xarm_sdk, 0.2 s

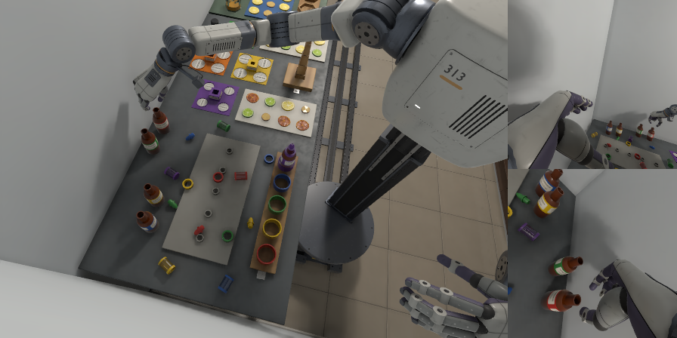R 415 -670 152, -1 -34 -94, 100 -2 0, 20, tips 15 22 124, 15 71 125, 6 44 74, -10 40 66, -22 39 60. L 425 112 414, -9 -85 -52, -85 34 -41, 96, tips 15 11 123, 21 -104 125, 4 -104 125, -13 -105 122, -28 -103 103. Base. Camera 662 -72 860, -37 -27 -89, -67 74 5
right.set_servo_cartesian([415.4, -670.4, 152.0, -180.0, 19.6, 89.1])
right.set_gripper_position(174)
right.move_thumb(15.1, 22.4, 124.4)
right.move_index(15.4, 70.6, 125.0)
right.move_middle(6.1, 43.6, 73.9)
right.move_ring(-9.8, 40.1, 65.9)
right.move_little(-21.6, 38.9, 59.5)
left.set_servo_cartesian([425.1, 112.5, 413.5, -141.5, -48.5, -142.5])
left.set_gripper_position(850)
left.move_thumb(15.1, 10.9, 123.4)
left.move_index(21.1, -103.7, 124.9)
left.move_middle(4.0, -104.4, 125.3)
left.move_ring(-12.5, -104.9, 121.6)
left.move_little(-28.2, -103.2, 102.9)
base.move(0.0, 0.0, 0.0)

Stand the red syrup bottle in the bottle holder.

right.set_servo_cartesian([415.8, -671.7, 136.8, -180.1, 19.8, 89.2])
right.set_gripper_position(177)
right.move_thumb(14.9, 22.5, 124.4)
right.move_index(15.2, 70.9, 125.5)
right.move_middle(6.0, 43.7, 74.0)
right.move_ring(-9.8, 40.0, 65.7)
right.move_little(-21.2, 38.9, 59.3)
left.set_servo_cartesian([424.6, 112.9, 413.6, -141.4, -48.5, -142.6])
left.move_thumb(15.1, 11.3, 123.5)
left.move_index(21.1, -103.4, 124.5)
left.move_middle(3.9, -104.6, 125.3)
left.move_little(-28.2, -103.3, 103.2)
